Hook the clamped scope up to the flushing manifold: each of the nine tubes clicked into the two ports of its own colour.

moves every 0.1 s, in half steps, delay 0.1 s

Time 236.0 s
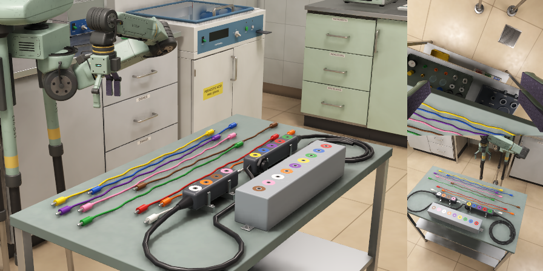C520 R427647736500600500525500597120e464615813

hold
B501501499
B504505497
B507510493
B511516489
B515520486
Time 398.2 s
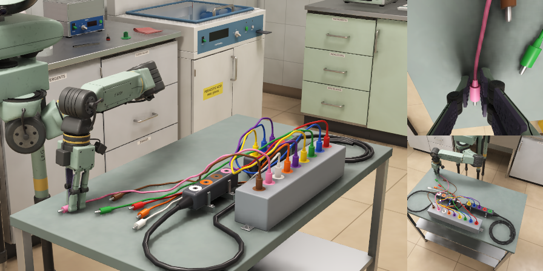C520 R420677625492599491571499429014e458625714

R500456502502502500500
R508426501498510488500
R516408502497518476500e481456496
R529406504494522470500
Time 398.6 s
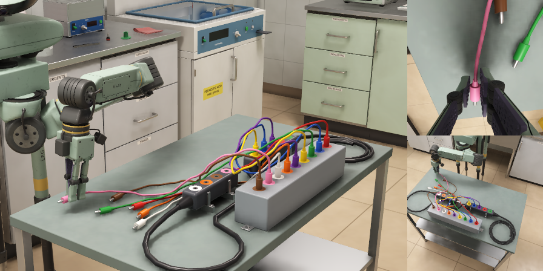C520 R421669625495599491569497427014e456621714

R541414505496522468500
R553424505496520468500
R563430506496520466500
R574440511495518464500
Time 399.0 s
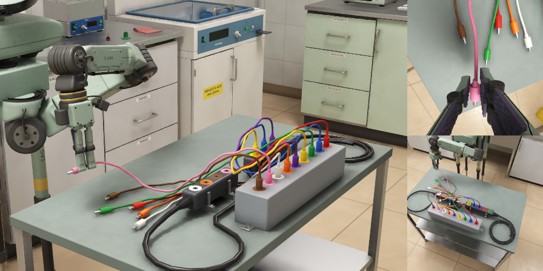C520 R429650626515598486554480418014e452613716

R580448512495516464500
R586454513495514464500e494504531
R589460515497510462500e494508533
R593464517499510462500
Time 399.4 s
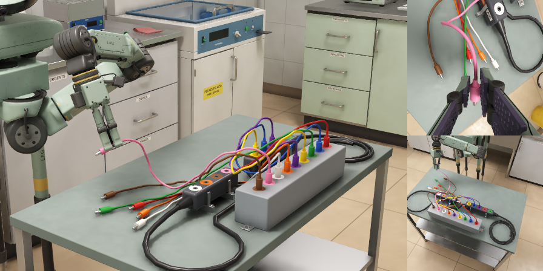C520 R446638628537591480537466413014e450612722

R593468518499508462500
R593472520499508462500
R589478521501508462500
R586482523503506461500
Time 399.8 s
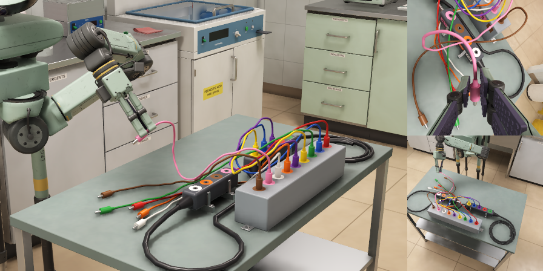C520 R466631632559577476520458412014e448614730

R584484524503506461500
R582486526505508461500e506544535
R576490527507510463500e512556533
R570498527508510465500e501548540
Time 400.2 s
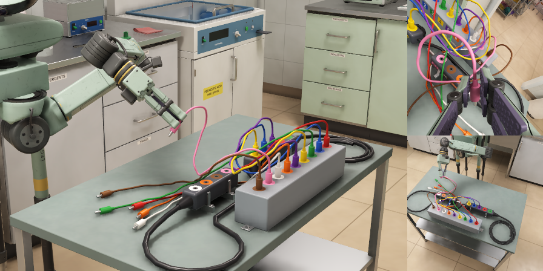C520 R484627637577559474503457410014e447619738

R564500528510510465500
R558504529510514465500
R554510527512518466500
R548518526512520470500
